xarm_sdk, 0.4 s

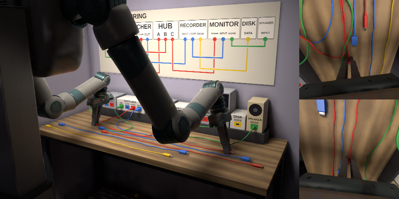R 518 -509 15, -3 -27 -96, 99 -10 0, 10. L 590 226 15, 3 28 -96, -99 11 0, 10. Base. Camera -599 -724 515, 86 44 -24, 45 -89 -3
right.set_servo_cartesian([518.3, -509.2, 14.8, -179.8, 15.7, 84.1])
right.set_gripper_position(69)
left.set_servo_cartesian([590.0, 226.4, 14.9, 179.8, 16.3, -96.1])
left.set_gripper_position(68)
base.move(0.0, 0.0, 0.0)

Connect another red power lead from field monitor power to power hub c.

right.set_servo_cartesian([519.0, -507.0, 28.1, -183.5, 15.8, 83.6])
right.set_gripper_position(1)
left.set_servo_cartesian([590.7, 224.6, 28.9, 183.4, 16.2, -95.1])
left.set_gripper_position(1)
